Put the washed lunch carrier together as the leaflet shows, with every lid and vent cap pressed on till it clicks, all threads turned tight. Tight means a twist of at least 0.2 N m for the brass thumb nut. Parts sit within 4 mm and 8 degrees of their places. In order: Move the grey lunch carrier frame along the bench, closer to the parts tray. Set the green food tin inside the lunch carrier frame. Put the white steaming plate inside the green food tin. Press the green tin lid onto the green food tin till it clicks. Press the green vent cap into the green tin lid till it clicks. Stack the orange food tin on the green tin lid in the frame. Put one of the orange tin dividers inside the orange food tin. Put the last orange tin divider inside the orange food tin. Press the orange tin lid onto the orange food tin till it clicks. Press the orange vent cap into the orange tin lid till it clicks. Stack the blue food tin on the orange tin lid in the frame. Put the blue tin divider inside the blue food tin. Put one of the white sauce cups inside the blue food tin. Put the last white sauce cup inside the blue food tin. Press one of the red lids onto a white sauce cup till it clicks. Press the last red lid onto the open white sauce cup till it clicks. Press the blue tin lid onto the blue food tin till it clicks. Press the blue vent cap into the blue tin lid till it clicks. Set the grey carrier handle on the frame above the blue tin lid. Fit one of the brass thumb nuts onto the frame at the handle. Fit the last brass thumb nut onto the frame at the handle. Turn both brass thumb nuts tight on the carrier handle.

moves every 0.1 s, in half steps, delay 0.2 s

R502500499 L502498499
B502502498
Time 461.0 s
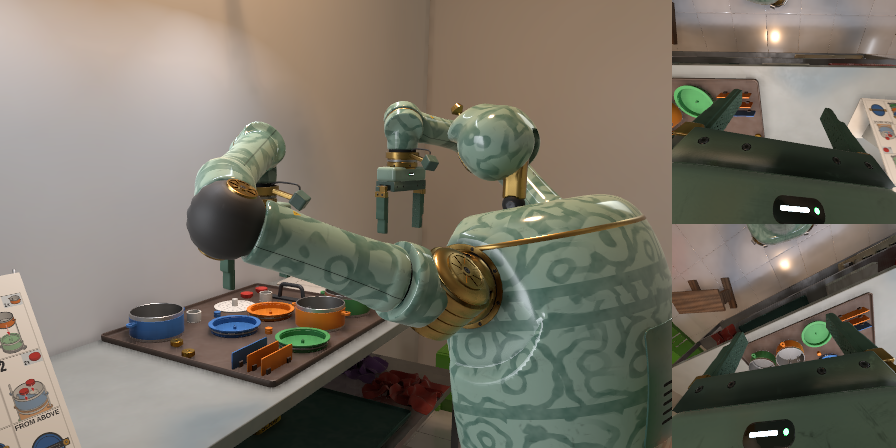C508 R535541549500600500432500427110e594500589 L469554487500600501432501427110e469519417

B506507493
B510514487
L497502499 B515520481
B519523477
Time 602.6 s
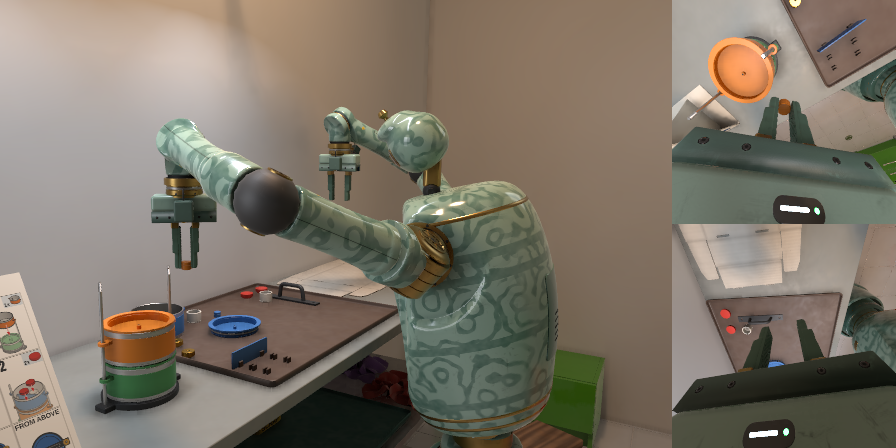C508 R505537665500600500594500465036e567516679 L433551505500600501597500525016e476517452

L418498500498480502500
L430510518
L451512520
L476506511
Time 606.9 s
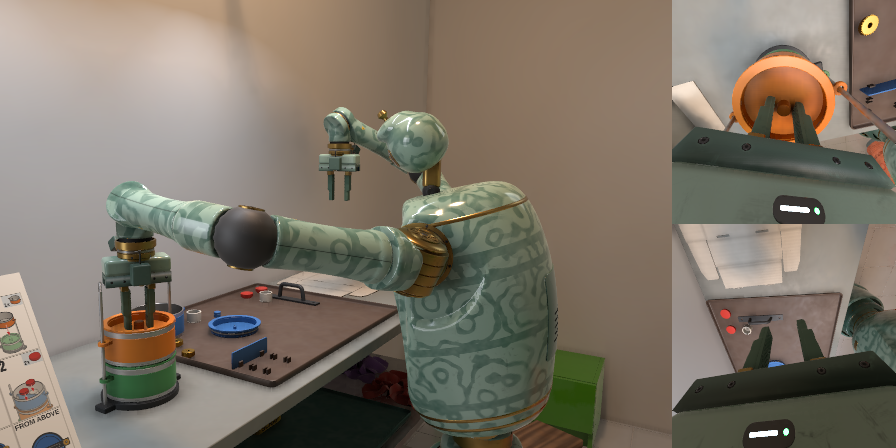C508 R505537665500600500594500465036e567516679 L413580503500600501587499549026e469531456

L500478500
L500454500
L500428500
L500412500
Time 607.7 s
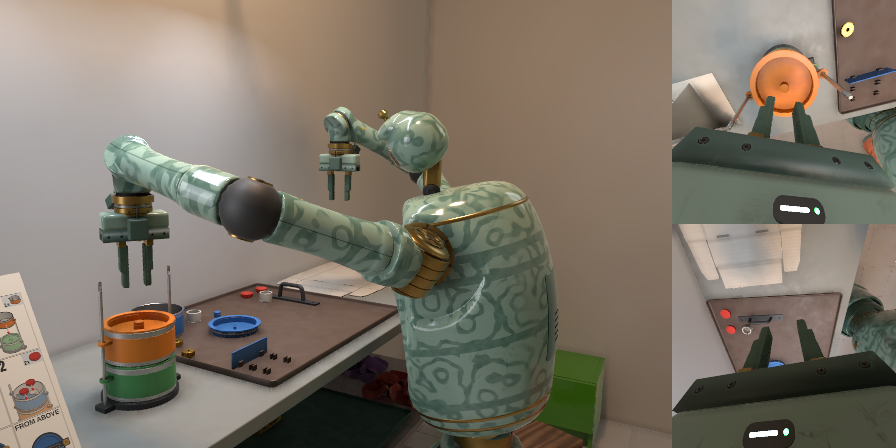C508 R505537665500600500594500465036e567516679 L413558503500600502587499549026e470521460

L500482500
hold
hold
L502498500
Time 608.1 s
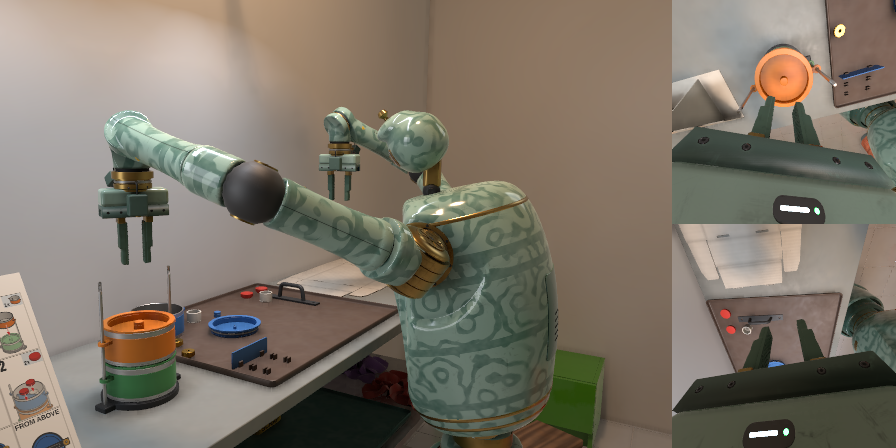C508 R505537665500600500594500465036e567516679 L413550503500600501587499548026e471515463

B500500498
B497504489
L500500500 B493511472
B489518457
B488521450
B489519455
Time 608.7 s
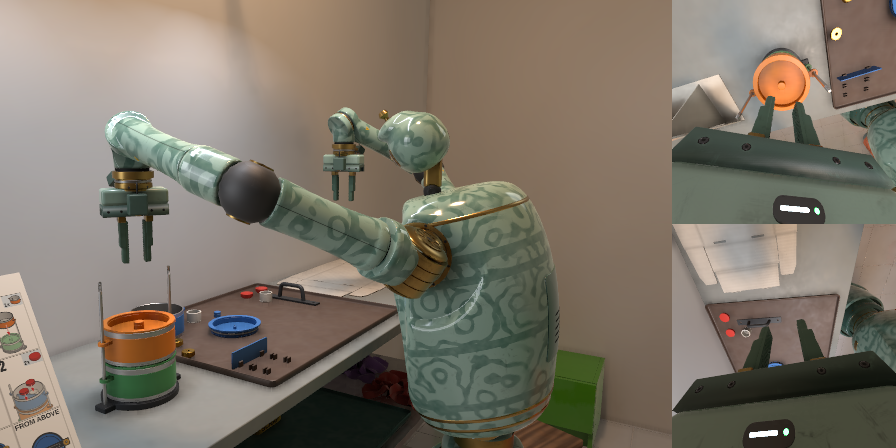C508 R510537666500600500592500461036e573516677 L412550507500600501589499545026e468515465

B492513469
B497505487
hold
hold
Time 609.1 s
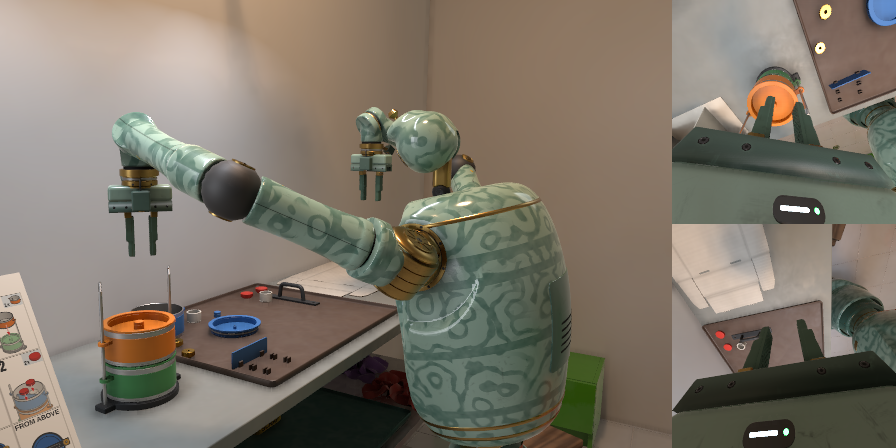C508 R528537665500600500586500450036e592516668 L410550520500600501594499533026e461515472

hold
hold
hold
hold
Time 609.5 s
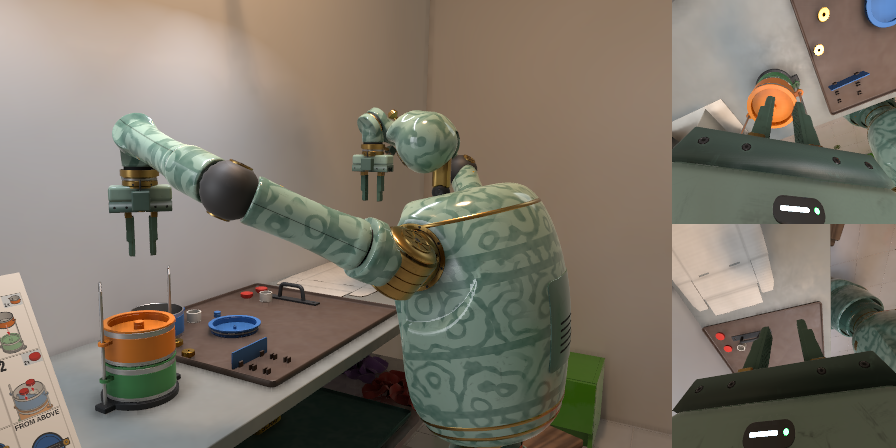C508 R528537665500600500586500449036e593516668 L410550521500600501595499533026e460515472

L502502506500494500504
L503508512500484500500
L501516525500468500500
L499524537500454500500
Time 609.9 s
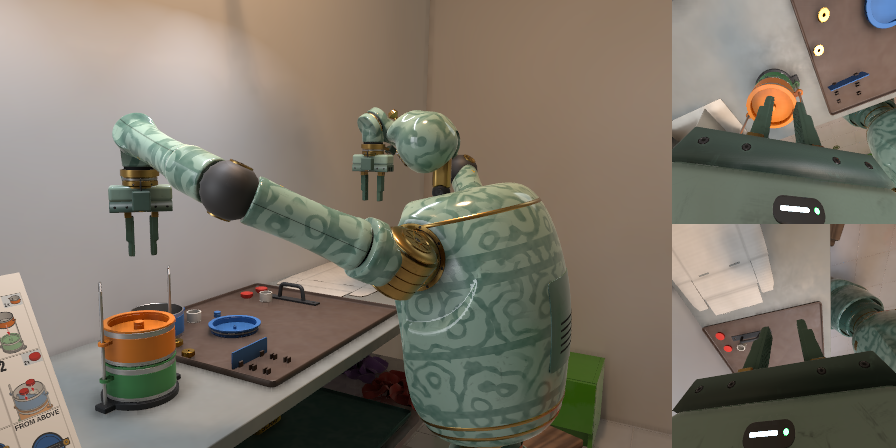C508 R528537665500600500586500450036e593516668 L410550521500600501594499535030e460515472

L501530545501444502500
L502534549501438502500
L503534551500436500500
L503534551500436500500
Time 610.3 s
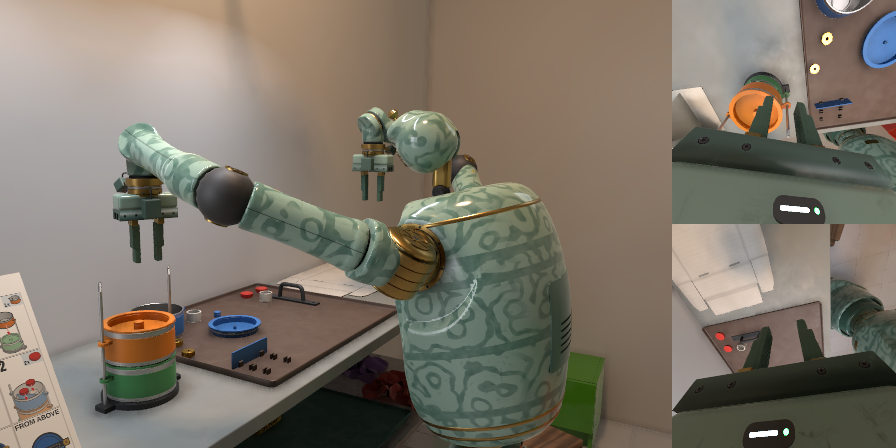C508 R528537665500600500586500449036e593516668 L410555529500600501578499563030e458518476

L503534551501436502500
L503534551501436502500
L501534551500436500500
L503534551500436500500
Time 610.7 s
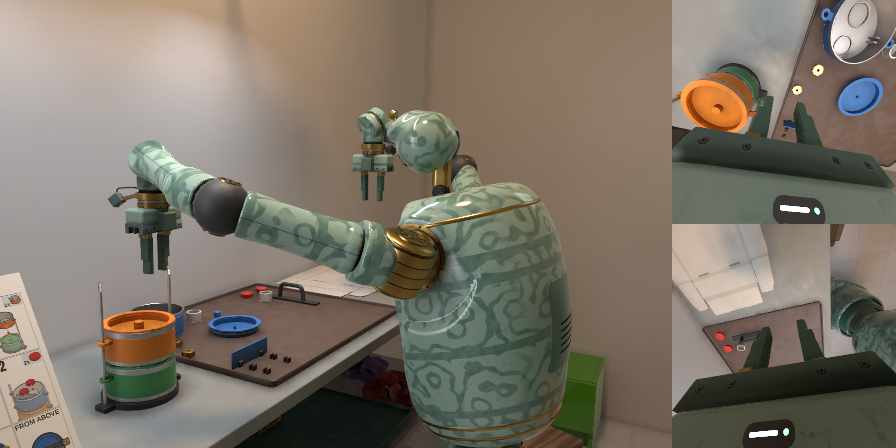C508 R528537665500600500586500450036e593516668 L410563540500600501539499592030e454523484

L503534552501436502500
L503534551501436502500
L503534551500436500500
L501534551500436500500
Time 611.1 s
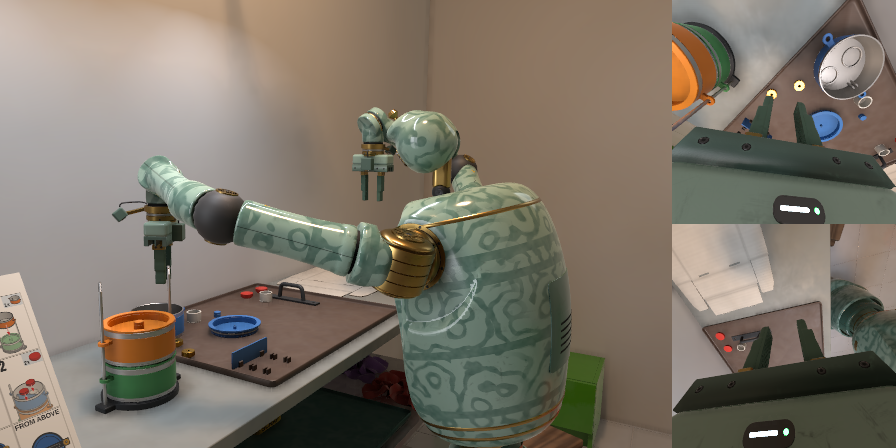C508 R528537665500600500586500449036e593516668 L411571552499600500491500600030e453529494

L501534551501436502500
L503534551501436502500
L504534548501436502500
L502536542501440502500
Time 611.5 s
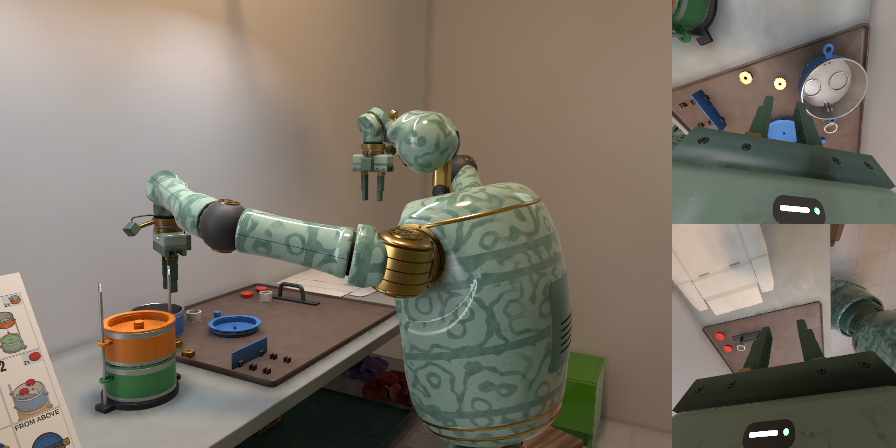C508 R528537665500600500586500449036e593516668 L411579563500600500445500584030e452534505

L501540530501460502500
L501540514500484500500
L502524506502496499500
hold
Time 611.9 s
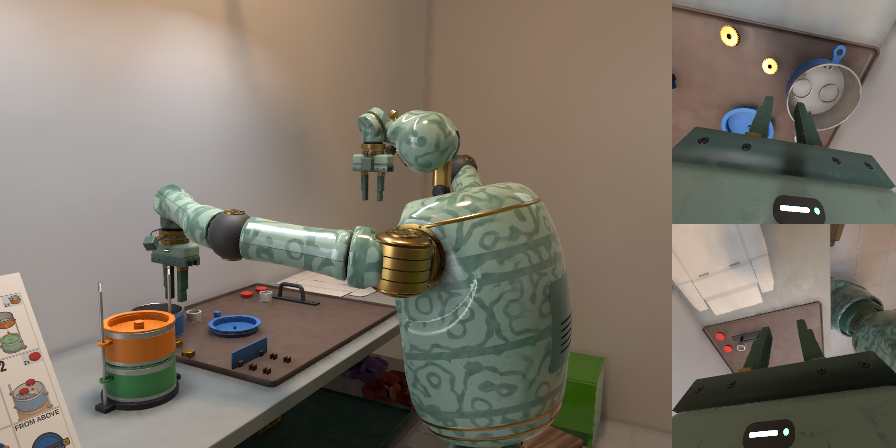C508 R528537665500600500586500449036e593516668 L411587573500600500416500554030e454540514

hold
hold
hold
L493512498
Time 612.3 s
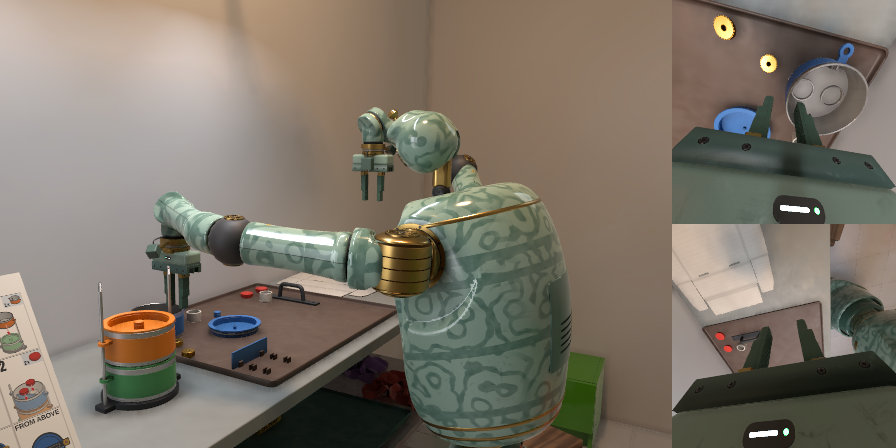C508 R529537665500600500586500450036e593516668 L411591573500600500415500553030e454542515

L489526500498502501500
L494532500
L500530500
L501528497
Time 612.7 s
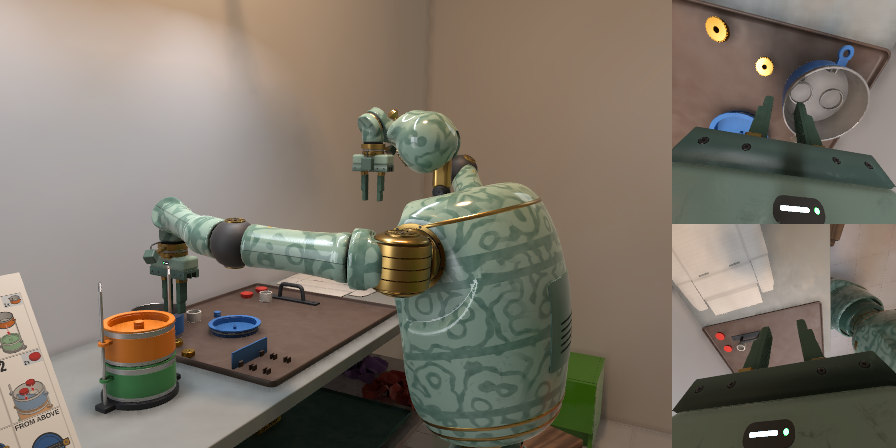C508 R528537665500600500586500449036e593516668 L410595573500600500415500553030e454544516

L499522498
L500512500
L503504501
hold
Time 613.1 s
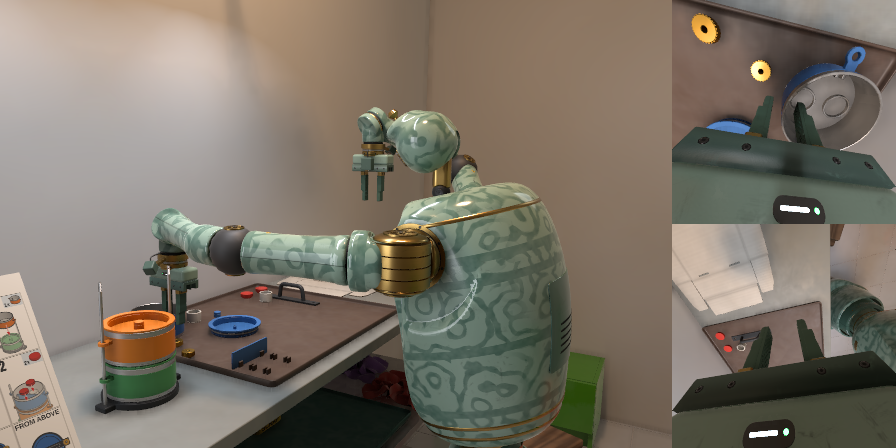C508 R528537665500600500586500449036e593516668 L409600573500600499415500553030e454547516

hold
L500498500500500500470
hold
L502498499
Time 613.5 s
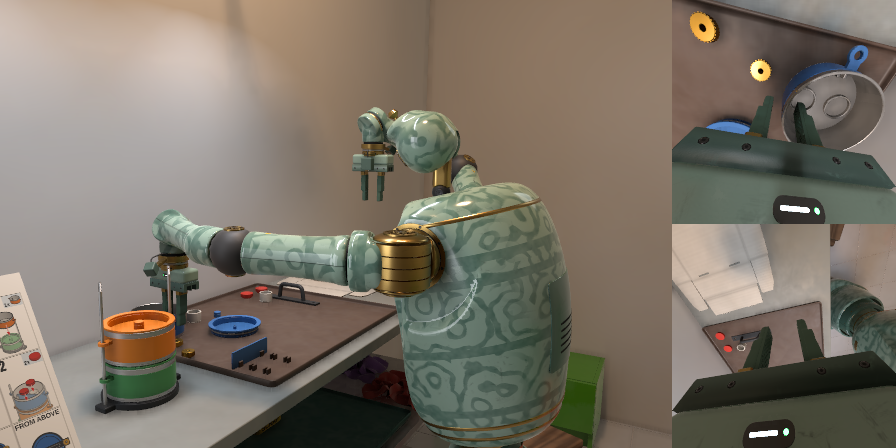C508 R528537665500600500586500449036e593516668 L410601573500600500415500553030e454547516

hold
hold
hold
L501474497
L503446492500498500500
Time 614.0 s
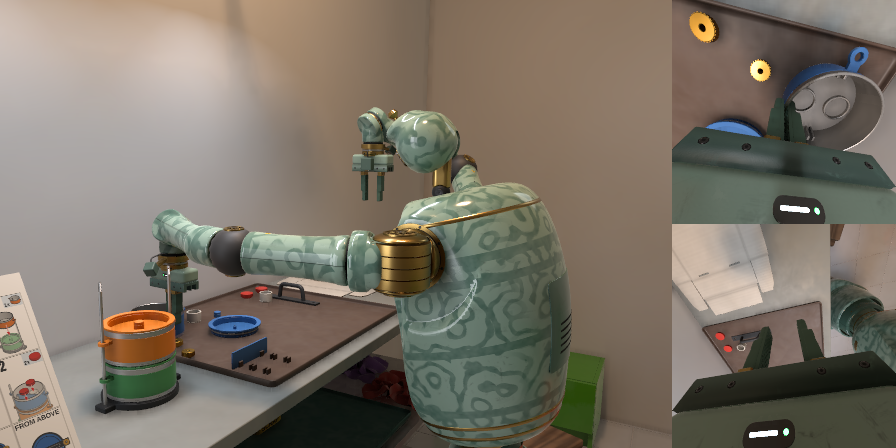C508 R528537665500600500586500450036e593516668 L409601573500600500415500553003e454547516

L505420481501492502500
L507406469501486502500
L510400460502482499500
L510400455502480499500
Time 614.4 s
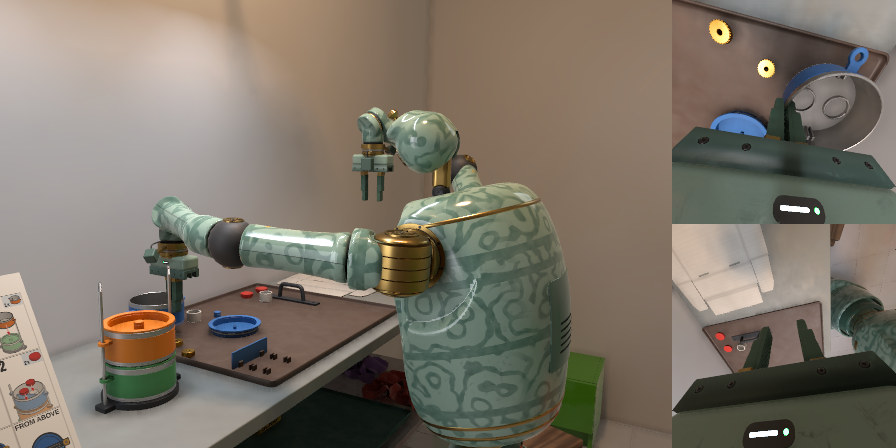C508 R528537665500600500586500449036e593516668 L410591572500600499414500551003e453542514

L510400455500480500500
L512400454500480500500
L512400454500478500500
L512402454500480500500
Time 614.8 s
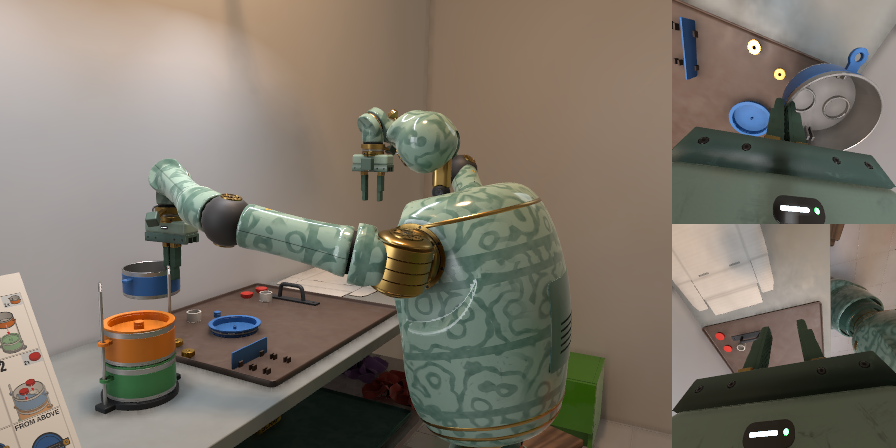C508 R528537665500600500586500449036e593516668 L412569563500600500408500539003e453530505

L510410460500482500500
L509422464500484500500
L507444474500488500500
L505466485
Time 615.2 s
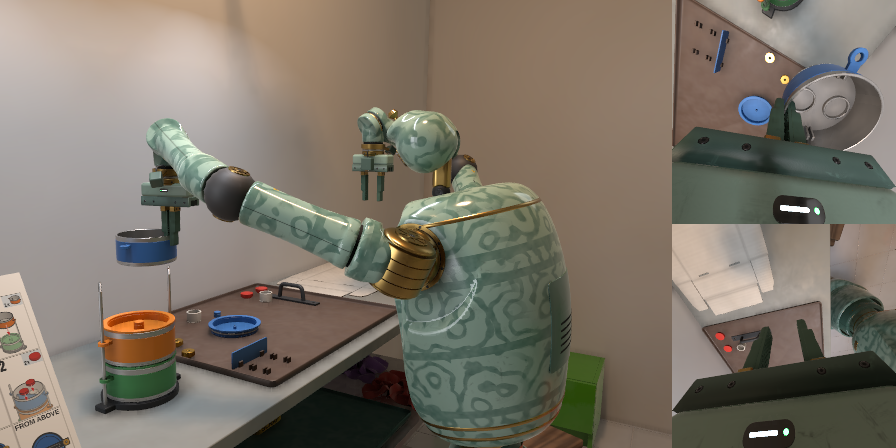C508 R528537665500600500586500449036e593516668 L415549553500600500403500524003e456518499

L502484493501498502500
hold
L500498500
hold
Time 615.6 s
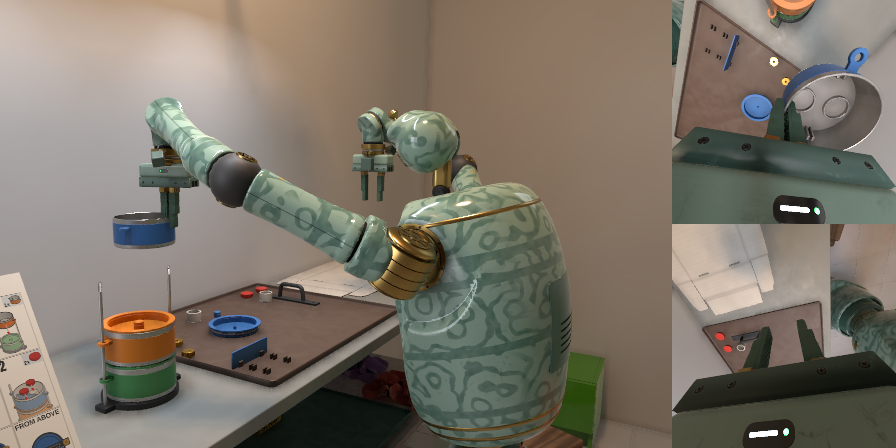C508 R528537665500600500586500449036e593516668 L416541549500600500402500519003e458513497

hold
hold
B499502505
B497508519
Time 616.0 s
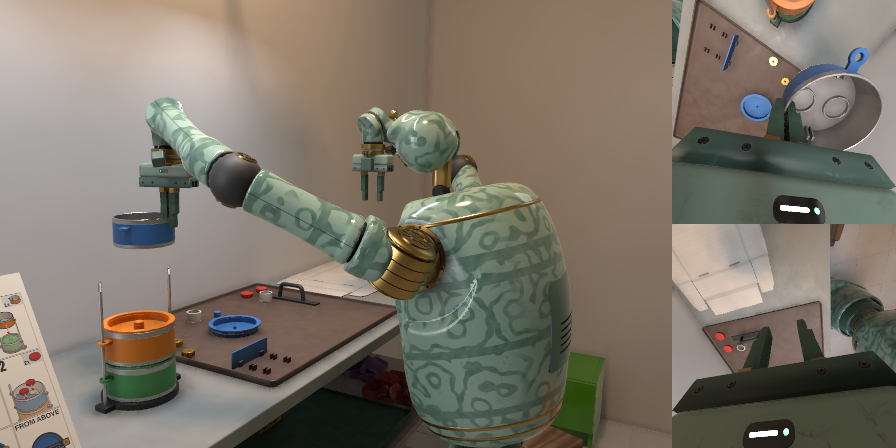C508 R528537665500600500586500449036e593516668 L415541549500600500402500519003e458513497

B494516537
B492521549
B493521549
B494517539
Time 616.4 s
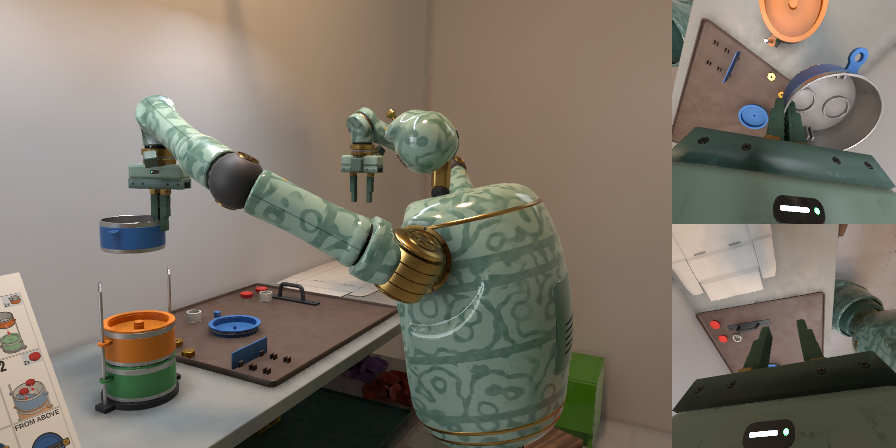C508 R517537656500600499590500456036e584516665 L414541532500600500401500511003e460513486

B496509522
hold
hold
hold
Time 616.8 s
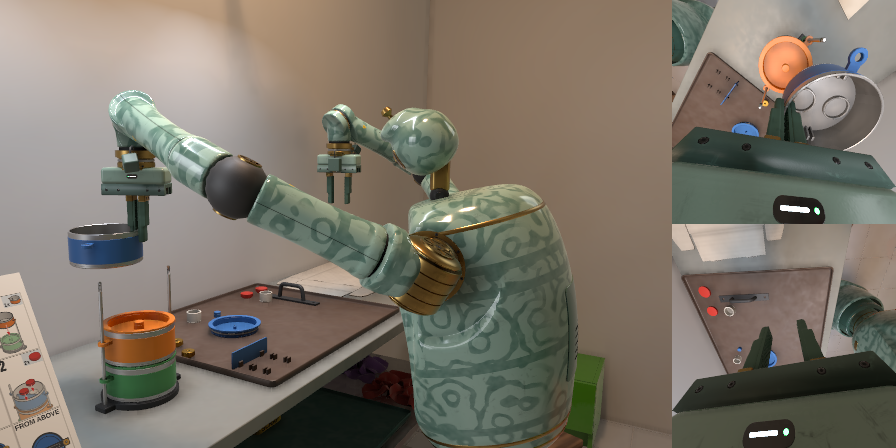C508 R504537641500600500594500465036e567515656 L413541507500600501400500501003e465513464

hold
hold
hold
hold
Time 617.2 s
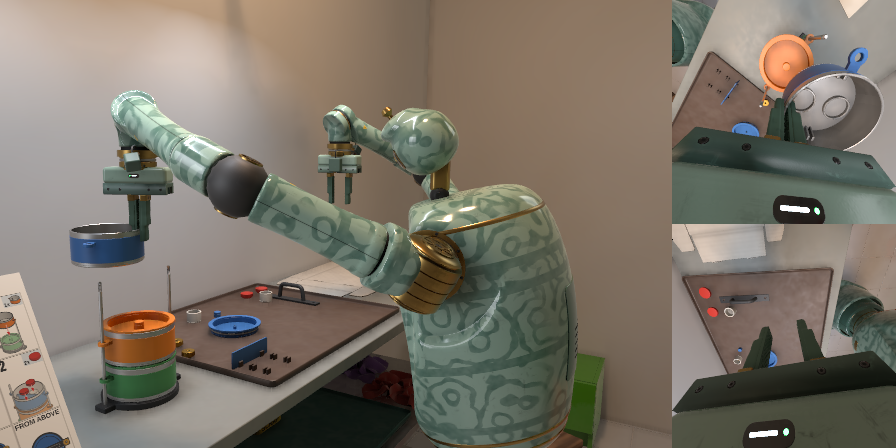C508 R504537642500600500594500465036e567516657 L413541509500600501400500501003e465513465

hold
hold
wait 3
L509498492500508500500
L519498482500518500500
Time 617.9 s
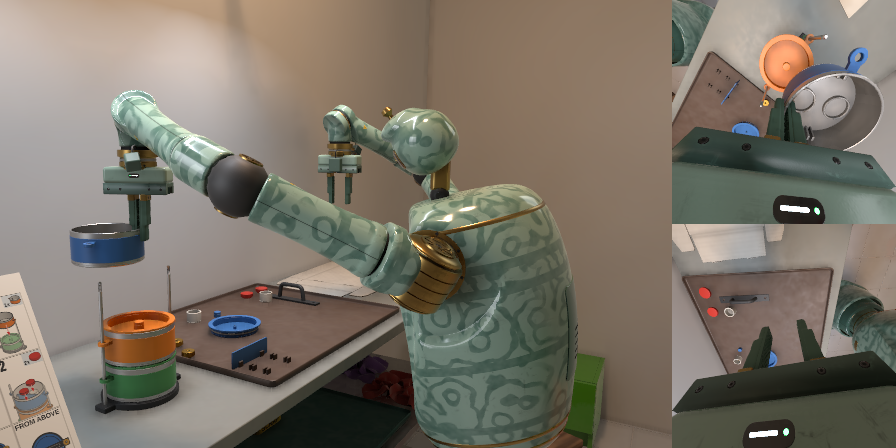C508 R505537642500600500594500465036e567516656 L413541509500600500400500501003e465513465

L527498470500530502500
L535498462500538500500
L539498459498542500500
L537502460498542500500
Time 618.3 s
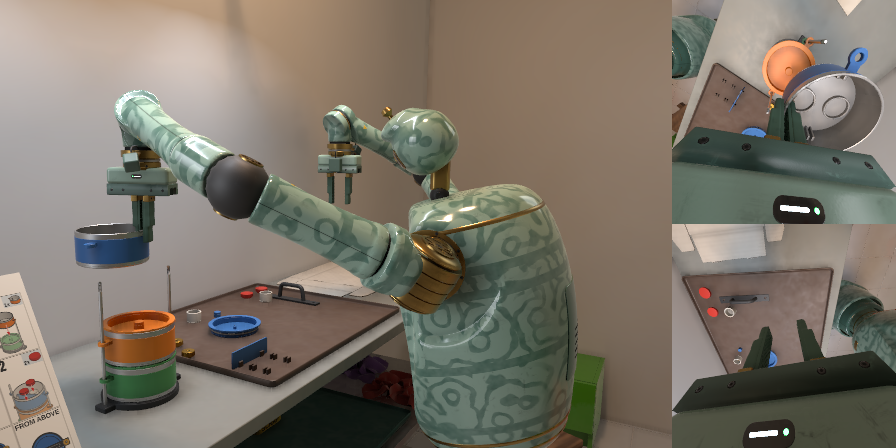C508 R504537642500600500594500465036e567516656 L417541505499600500401499515003e466513458

L532518467500536500500
L525534474500526500500
L513540485500514500500
L505536495
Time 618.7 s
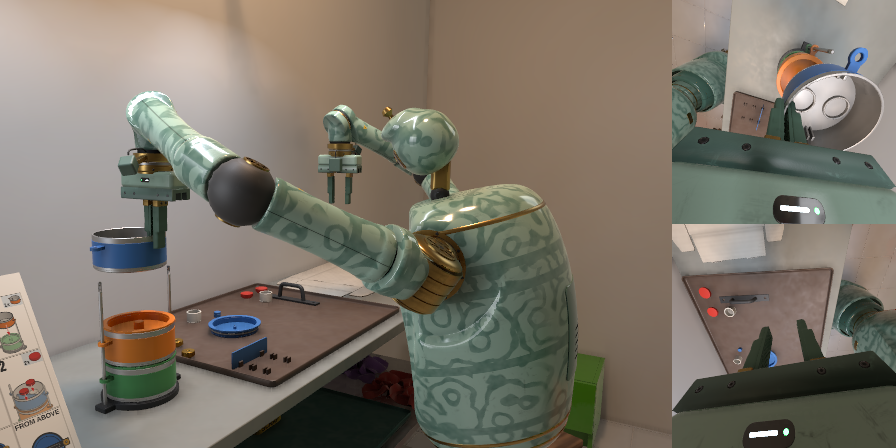C508 R505537642500600500594500465036e567516656 L424543497499600500410499544003e469514445

L502522500
hold
hold
hold
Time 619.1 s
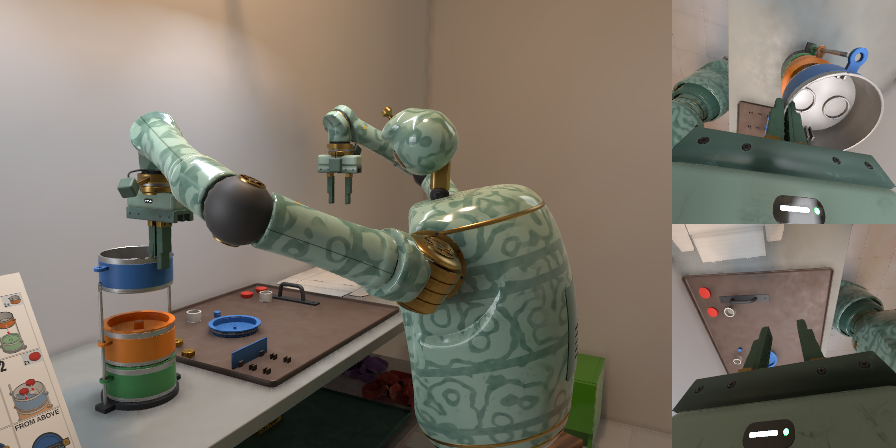C508 R504537642500600500594500465036e567516656 L426551495499600500413499550003e469519441

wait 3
L502500500
L502504500
L500508500
L500510500
L500510500
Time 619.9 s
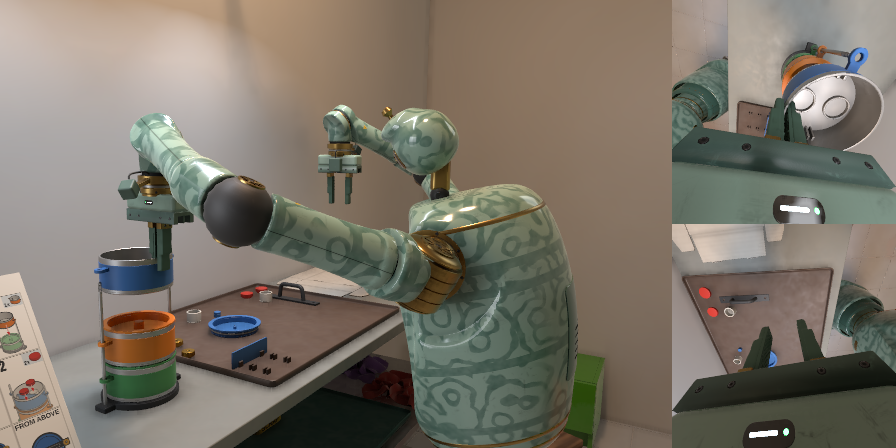C508 R505537642500600500594500465036e567516656 L426551495499600500413499549003e469520441

L500508500
L502508500
L502510500
L502510500498500500500
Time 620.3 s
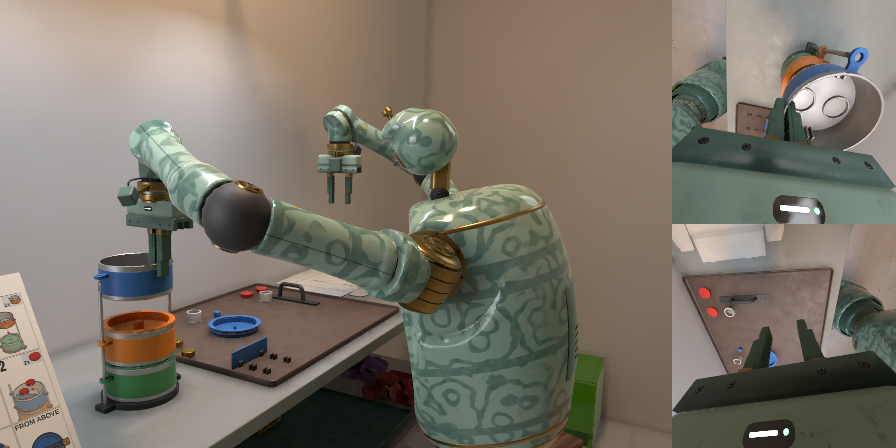C508 R505537642500600500594500465036e567516656 L426554495499600500413499549003e468521440

L502508500
L502506500
hold
hold
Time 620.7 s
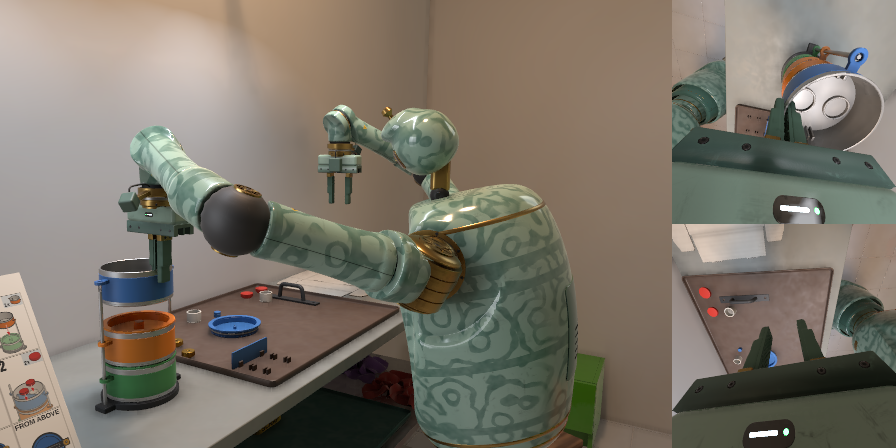C508 R504537642500600500594500465036e567516656 L426556495499600499413500549003e468523440

hold
L500516500
L500534500
L502536500
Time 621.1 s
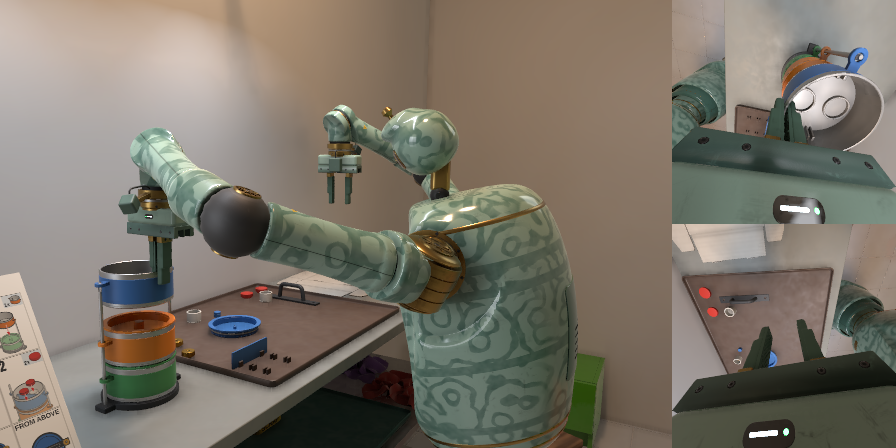C508 R505537642500600500594500465036e567516656 L426557495499600499413500549003e468523440

L502528500
L502522500
L502516500
hold
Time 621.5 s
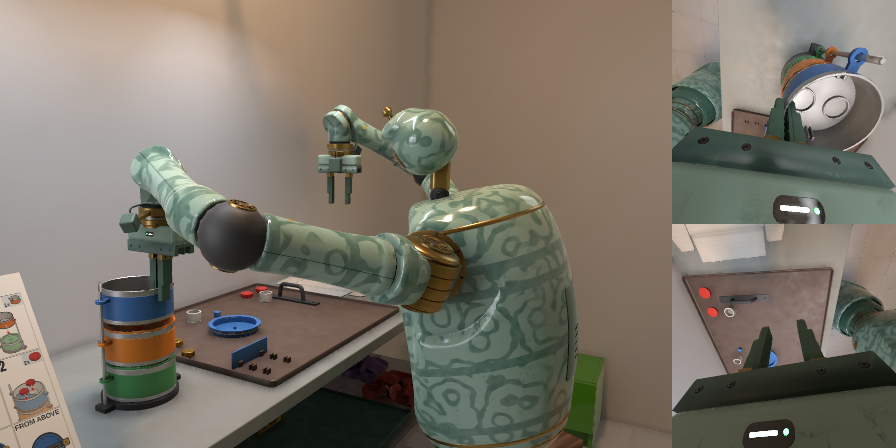C508 R505537642500600500594500465036e567516656 L426565495499600499413500549003e467527438

L500500500
hold
hold
hold
hold
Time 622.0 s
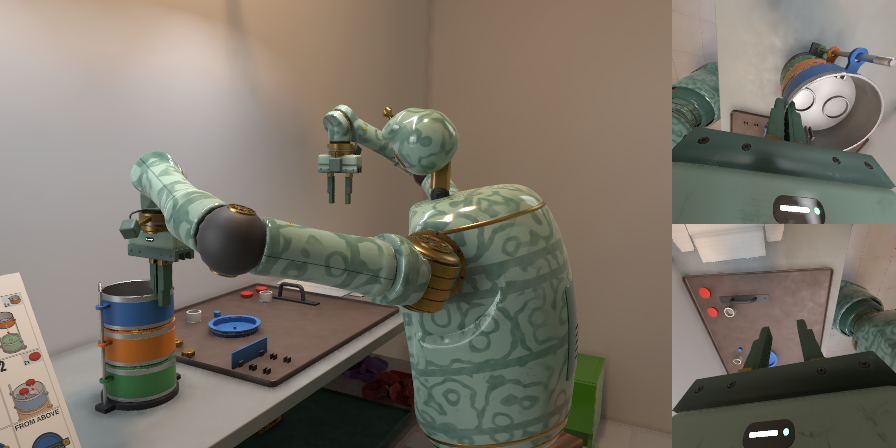C508 R505537642500600500594500465036e567516656 L426567495499600499413500549003e467529438

L502500500500500500515
hold
hold
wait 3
L502474500
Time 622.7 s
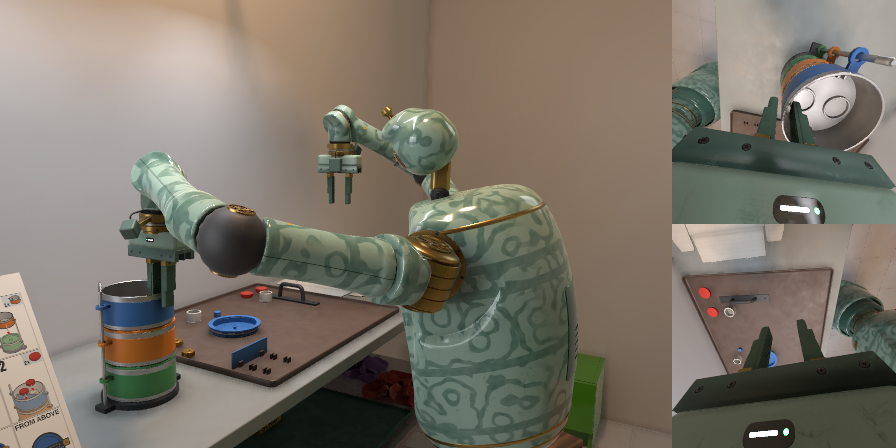C508 R505537642500600500594500465036e567516656 L426567495499600499413500549018e467529438

L505448505500500500504
L522444530
L540458557
L549496572
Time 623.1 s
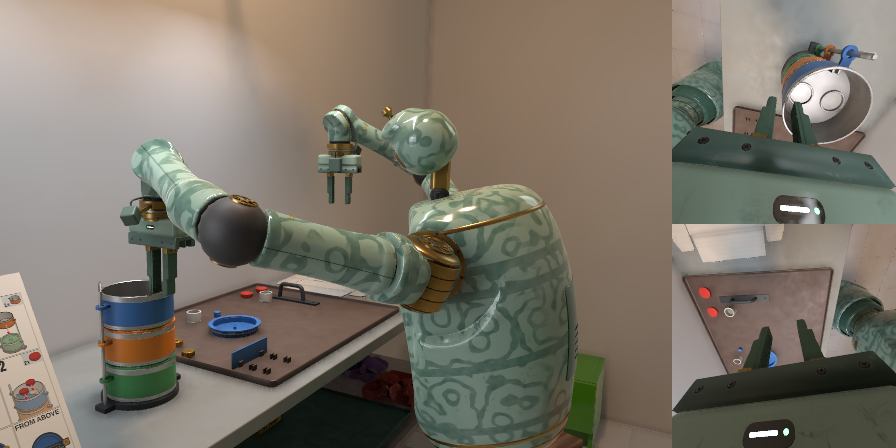C508 R505537642500600500594500465036e567516656 L427560496499600499413500549022e467526439

L554534577500502500500
L556552576502502500500
L557554578
L557554578
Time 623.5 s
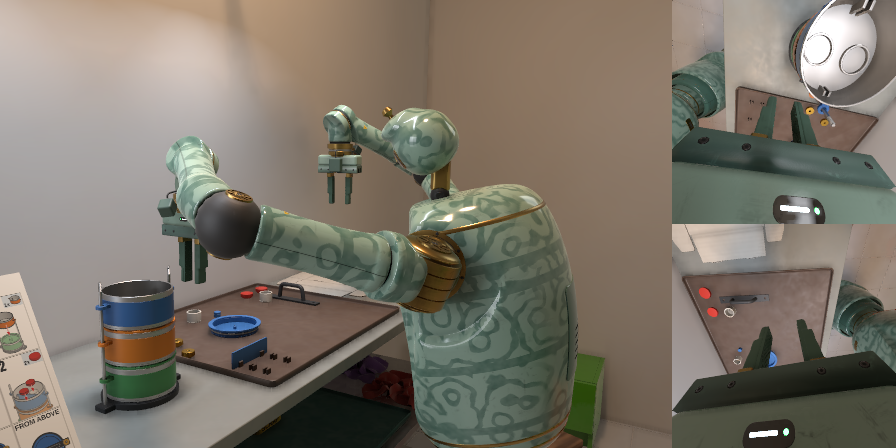C508 R505537642500600500594500465036e567516656 L438562512499600499413500550022e464525446

L557554578502502500500
L554560575
L551566569
L540578555
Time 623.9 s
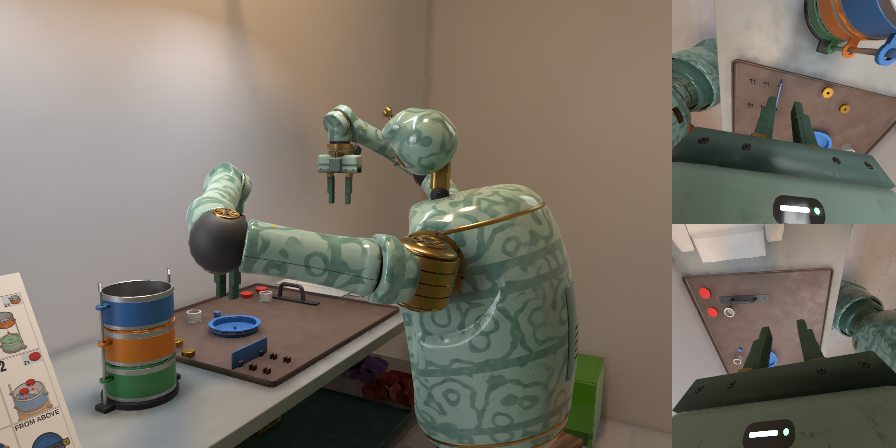C508 R505537642500600500594500465036e567516656 L450574530499600499414500551022e459532458

L528586539502502498500
L516574519
L507554507
L502526500
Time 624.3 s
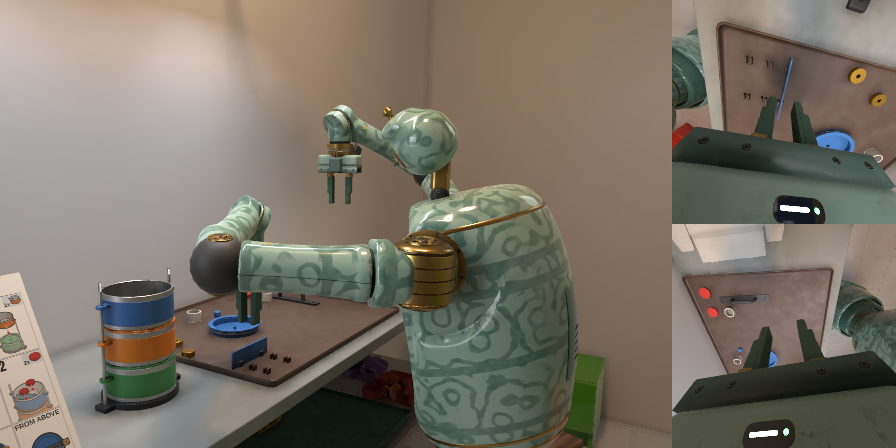C508 R505537642500600500594500465036e567516656 L458591541500600499414501551022e457543468

hold
hold
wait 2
L500518498500498502500
L498536498
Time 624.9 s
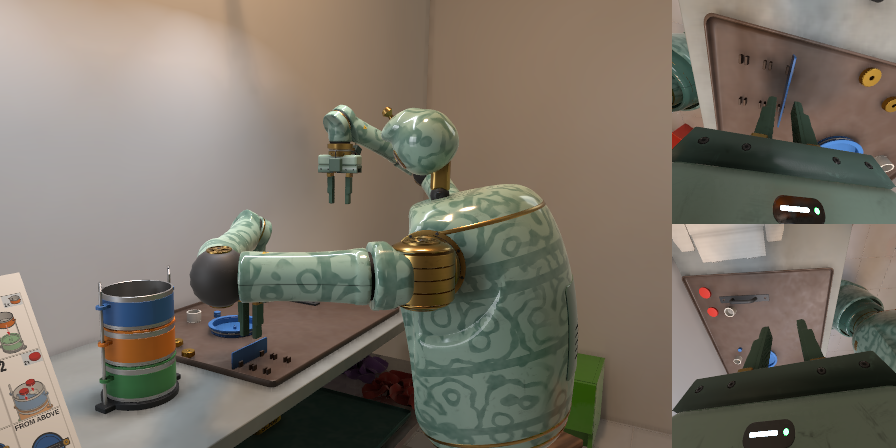C508 R505537642500600500594500465036e567516656 L458597541500600500414500551022e456548469

L498540498
L500532500
L502518500
hold
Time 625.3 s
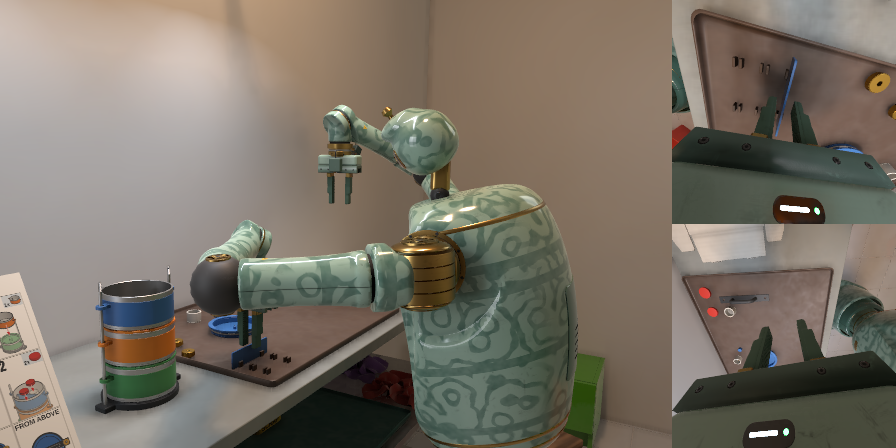C508 R505537642500600500594500465036e567516656 L457603541500600500414500550022e457552468

hold
L500498500500500500478
hold
hold
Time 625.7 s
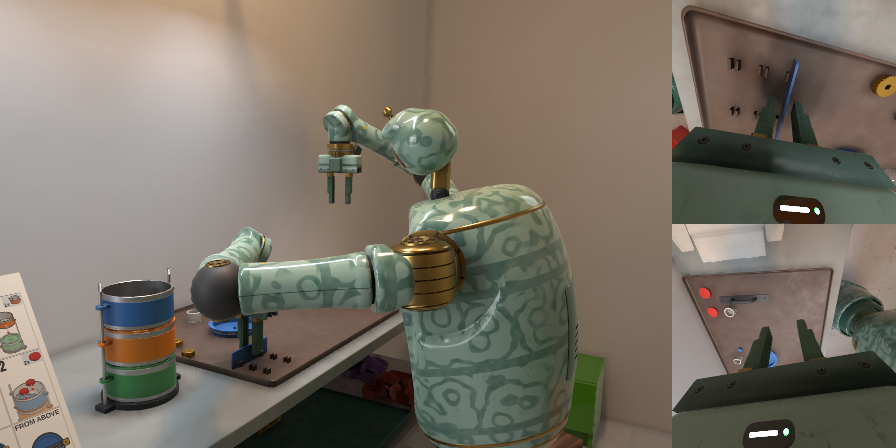C508 R505537642500600500594500465036e567516656 L457605541500600500414500550022e457554468

hold
hold
hold
L500474498
L499444494
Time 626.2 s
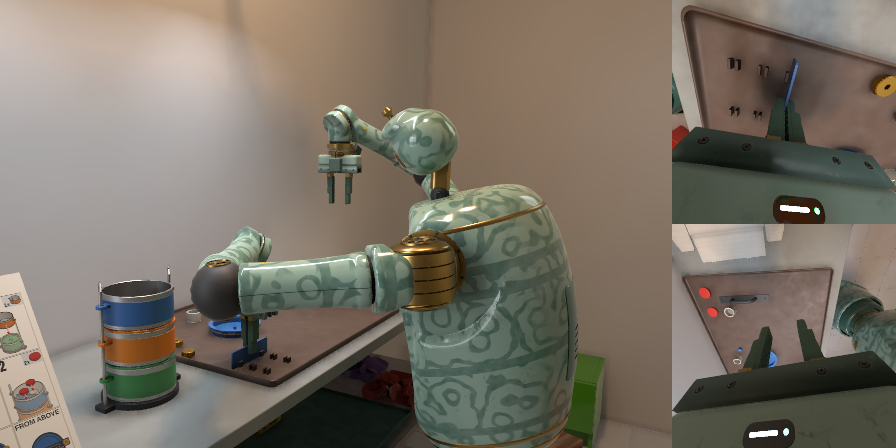C508 R505537642500600500594500465036e567516656 L457605541500600500414500550002e457554468

L493420485
L484406473
L473406457
L466412444
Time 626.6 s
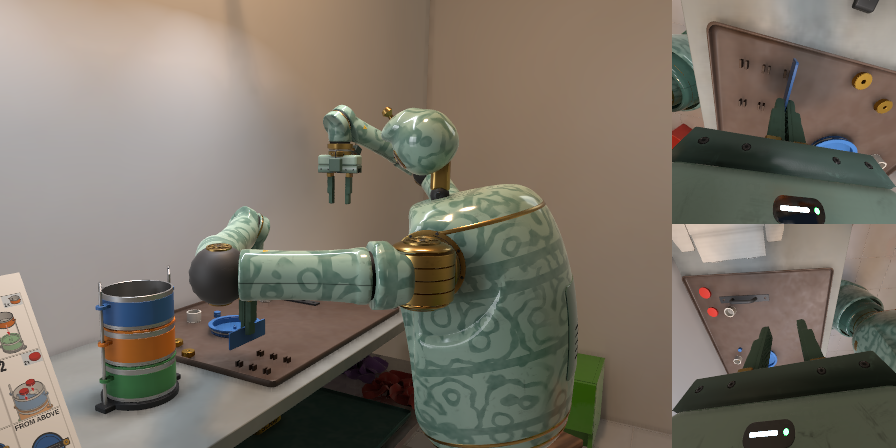C508 R505537642500600500594500465036e567516656 L456592538499600500414499551002e457547467

L461416437
L458422435
L458422433
L460422433
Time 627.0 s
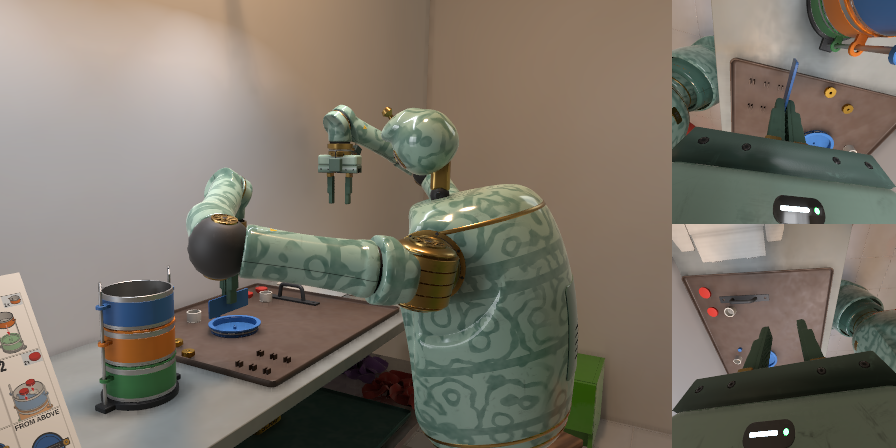C508 R505537642500600500594500465036e567516656 L448573526500600501414499551002e459534457

L460422433
L460422433
L458422433
L456424435498500500500
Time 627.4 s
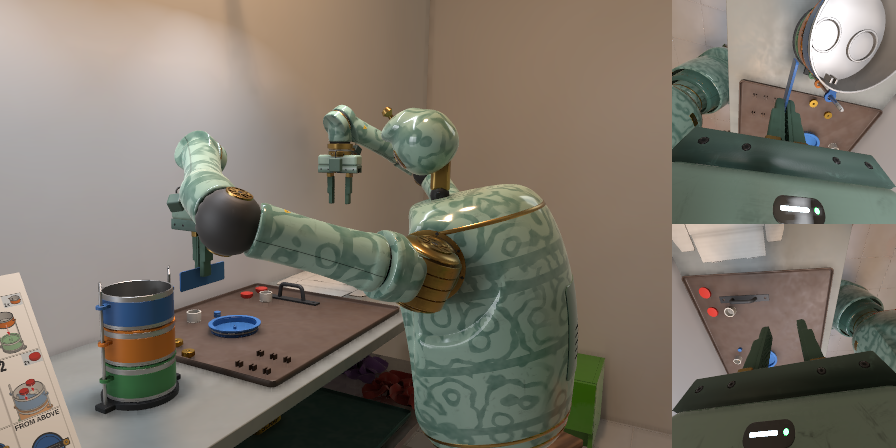C508 R505537642500600500594500465036e567516657 L439555511500600501414499551002e464524447

L448428443
L436440458
L422474496
L416512527
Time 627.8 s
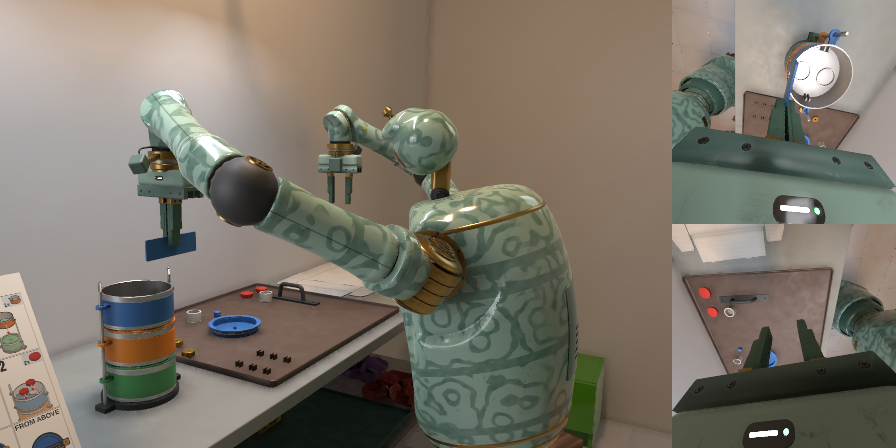C508 R505537642500600500594500465036e567516657 L428539498500600501414500551002e470513445

L437536531
L469542519
L489528508
L498510502
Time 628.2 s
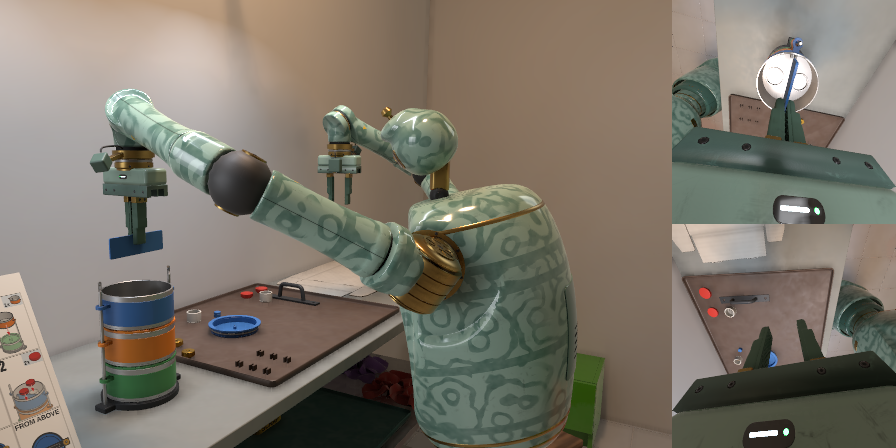C508 R504537643500600500594500465036e567516656 L413542502500600500414500551002e467511458

hold
hold
hold
hold
